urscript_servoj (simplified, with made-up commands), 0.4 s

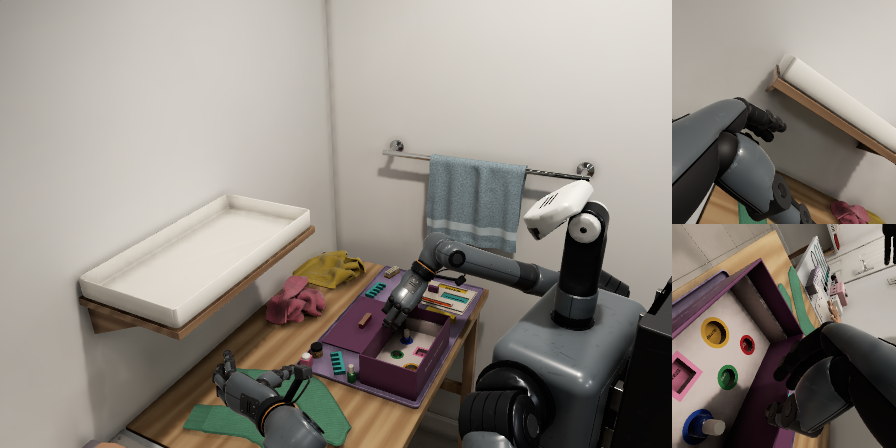R joints 24 54 -18 127 80 -72 -55, 517 -130 111, 43 7 -90, -16 99 0, 25, tips 17 26 124, 25 67 125, 6 68 125, -13 40 67. L joints -28 48 46 124 -83 43 -133, 457 358 311, 58 -77 -28, -81 -57 -10, 96, tips 17 13 122, 29 -106 123, 6 -107 125, -18 -107 121. Torso joints 558. Base. Camera -204 837 974, 62 -65 -43, -74 -67 -4
right: servoj([0.4114, 0.9463, -0.3203, 2.2188, 1.4028, -1.2559, -0.9597])
right: rq_move(190)
right: set_thumb([0.017, 0.026, 0.124])
right: set_index([0.025, 0.067, 0.125])
right: set_middle([0.006, 0.068, 0.125])
right: set_ring([-0.013, 0.040, 0.067])
left: servoj([-0.4912, 0.8413, 0.8022, 2.1617, -1.4447, 0.7510, -2.3222])
left: rq_move(0)
left: set_thumb([0.017, 0.013, 0.122])
left: set_index([0.029, -0.106, 0.123])
left: set_middle([0.006, -0.107, 0.125])
left: set_ring([-0.018, -0.107, 0.121])
set_torso([0.558])
set_base([0.000, 0.000, 0.0000])

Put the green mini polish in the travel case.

right: servoj([0.7086, 0.7712, -0.5188, 2.0596, 1.4551, -1.3574, -0.9791])
right: rq_move(189)
right: set_index([0.025, 0.067, 0.124])
right: set_ring([-0.013, 0.040, 0.066])
left: servoj([-0.4905, 0.8414, 0.8014, 2.1602, -1.4436, 0.7513, -2.3238])
